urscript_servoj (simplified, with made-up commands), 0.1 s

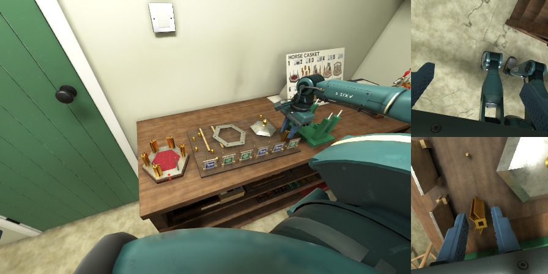R joints 80 93 -91 90 -90 80 -80, 345 -576 62, -1 -1 -100, 98 -22 -1, 31. L joints -8 130 21 133 127 -71 47, 304 263 233, 1 0 -100, 0 -100 0, 110. Torso joints 372. Base. Head -29 43. Camera 101 -41 485, 63 -36 -69, -49 -87 0
right: servoj([1.4009, 1.6251, -1.5910, 1.5733, -1.5686, 1.3878, -1.4003])
right: rq_move(184)
left: servoj([-0.1309, 2.2719, 0.3666, 2.3258, 2.2079, -1.2343, 0.8261])
left: rq_move(0)
set_torso([0.372])
set_base([0.000, 0.000, 0.0000])
set_head([-0.5138, 0.7582])

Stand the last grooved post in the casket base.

right: servoj([1.3880, 1.6227, -1.6006, 1.5710, -1.5678, 1.3628, -1.3998])
set_base([0.000, 0.000, -0.0001])
